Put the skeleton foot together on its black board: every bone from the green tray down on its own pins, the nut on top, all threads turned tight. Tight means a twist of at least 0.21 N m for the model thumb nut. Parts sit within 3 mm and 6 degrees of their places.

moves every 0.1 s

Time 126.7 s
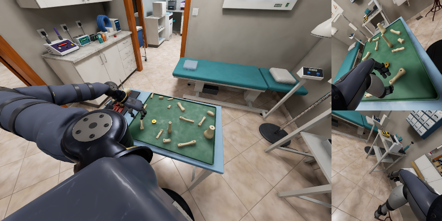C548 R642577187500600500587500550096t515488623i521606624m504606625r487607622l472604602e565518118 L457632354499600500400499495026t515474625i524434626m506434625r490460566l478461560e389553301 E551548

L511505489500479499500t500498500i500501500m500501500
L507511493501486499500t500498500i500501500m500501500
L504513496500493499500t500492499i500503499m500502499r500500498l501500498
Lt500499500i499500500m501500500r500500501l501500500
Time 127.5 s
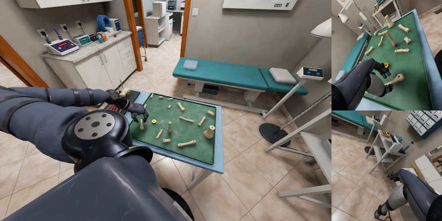C548 R642577187500600500587500550096t515488623i521606624m504606625r487607622l472604602e565518119 L460636351500600500403500478023t515472625i524435625m506434625r490460566l479461560e388549299 E551548

L500513500501500501500e501506504
L500518500e502506507
L500516500
L500511500
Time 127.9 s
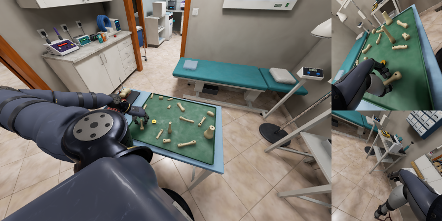C548 R642578187500600500587500550096t515488623i521606624m504606625r487607622l472604602e565518118 L460643351499600500403499478023t515472625i524435625m506434626r490460566l479461560e389552301 E551548

hold
hold
hold
Lt500493500i500504500m500505500
hold
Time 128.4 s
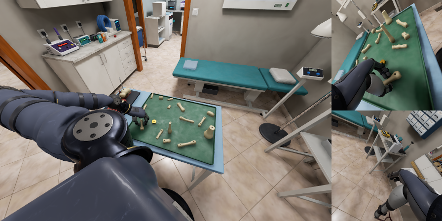C548 R642578187500600500587500550096t515488623i521606624m504606625r487607622l472604602e565518119 L460643351499600501403499478022t515472625i524435625m506434626r490460566l479461560e389552302 E551548

Li500505500m500506500
Lt500494500i500505500m500506500
Lt500495500i500505500m500506500
Lt500498499i500501500m500501499
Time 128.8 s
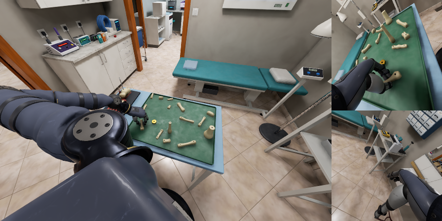C548 R642578187500600500587500550096t515488623i521606624m504606625r487607622l472604602e565518118 L460643351499600501403499478010t515465625i524440626m506441626r490460566l479461560e389552302 E551548

Lt500493497i499502499m500502498r500500499l500500499
L499501500t501491496m500503497r500500497l501500497
Lt501491497i499503499m500504498
Li499504499r500500497
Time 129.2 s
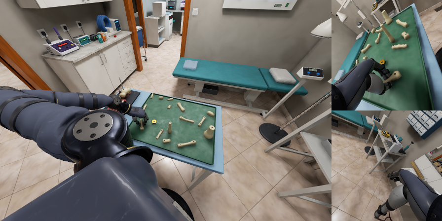C548 R642578187500600500587500550096t515488623i521606624m504606625r487607622l472604602e565518118 L460644351499600501403499478009t515464624i523440625m506441625r490460564l479461557e389552302 E551548

Lr500500497l500500497
hold
Lr500500497
Ll501500501
hold
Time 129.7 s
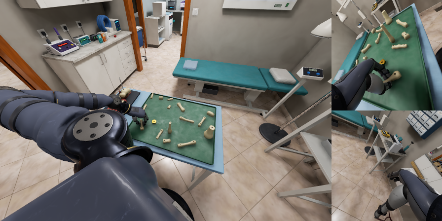C548 R642578187500600500587500550096t515488623i521606624m504606625r487607622l472604602e565518118 L460643351499600501403499478009t515464624i523440626m506441625r490460560l479461555e389552302 E551548

hold
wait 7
L500494500
L500489500
L499486500500499500500
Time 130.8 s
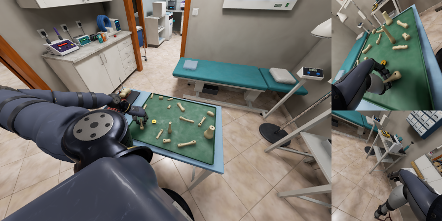C548 R642578187500600500587500550096t515488623i521606624m504606625r487607622l472604602e565518118 L460641351499600501402499478009t515464624i523440626m506441625r490460560l479461556e389552301 E551548

L498486500500497500500
L494488500500491500500
L490491501500486500500
L486492502500480500500
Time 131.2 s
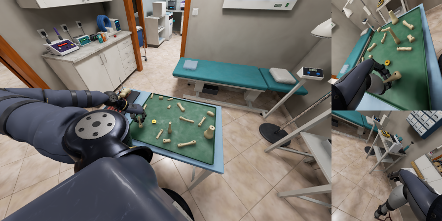C548 R642578187500600500587500550096t515488623i521606624m504606625r487607622l472604602e565518118 L458636351499600501406499466009t515464624i523440626m506441625r490460560l479461556e387547296 E551548

L483493502500476500500
L481492502500473500500e502470489
L481491502500473500500e500481484
L482491501500473500500e494503471
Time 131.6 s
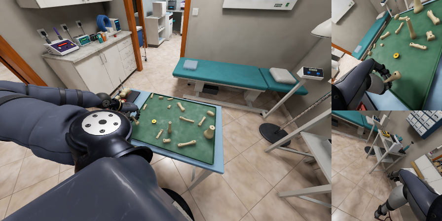C548 R642577187500600500587500550096t515488623i521606624m504606625r487607622l472604602e565518118 L451633352499600500422499437009t515464624i523440626m506441625r490460560l479461556e388537291 E551548

L481491503501473499500e490525459
L479492504501472499500e493527463
L479492505500472500500e497518475
R500500500 L480493507500473501500e498510484
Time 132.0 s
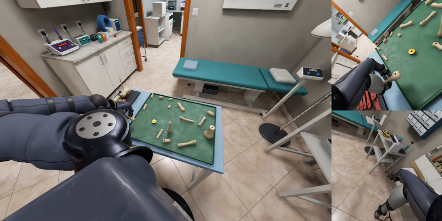C548 R642577187500600500587500550096t515488623i521606624m504606625r487607622l472604602e565518119 L442629353500600501453500412009t515464624i523440626m506441625r490460560l479461556e385545277 E551548

L480494509500473500500e499506491
L478495511500472500500e499501498
L477495512500472500500e500498505
L476496513500473500500e501495511
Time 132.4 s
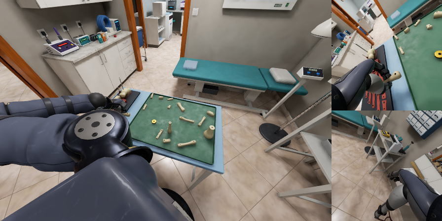C548 R642577187500600500587500550096t515488623i521606624m504606625r487607622l472604602e565518119 L432626358499600500497500400009t515464624i523440626m506441625r490460560l479461556e385546275 E551548

L476497515501473500500e501493515
R501500501 L476497517501473501500
L475498518500473501500
R500500500 L474499520500473500500
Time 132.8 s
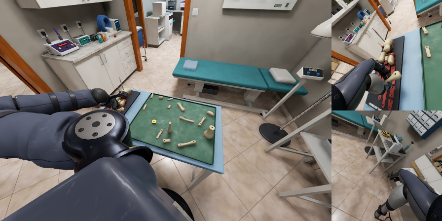C548 R642578187500600500587500550096t515488623i521606624m504606625r487607622l472604602e565518118 L421626365499600500537501407009t515464624i523440626m506441625r490460560l479461556e385547281 E551548

L473499521500473500500
L473499522500473500500
L473500522500473501500
L474500523500473501500
